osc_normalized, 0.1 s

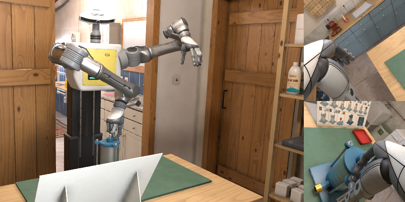R 520 -92 183, 0 1 -100, 58 -82 -1, 7, tips 17 34 122, 19 68 123, 7 48 69, -11 46 62. L 521 341 553, 0 0 -100, -100 0 0, 104, tips 9 10 133, 25 -112 135, 7 -113 135, -11 -113 131. Base. Camera 1878 -829 626, -81 56 -16, 56 83 4

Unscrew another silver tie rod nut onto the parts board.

[0.000, 0.001, -0.002, -0.004, 0.000, -0.306, 0.86, 0.000, 0.000, 0.000, 0.000, 0.000, 0.000, 0.000, 0.000, 0.012, 0.000, -0.004, 0.012, 0.000, -0.003, 0.001, 0.000, 0.000, 0.000, -1.00, 0.000, 0.000, 0.000, 0.000, 0.000, 0.000, 0.000, 0.000, 0.000, 0.000, 0.000, 0.000, 0.000, 0.000, 0.000]
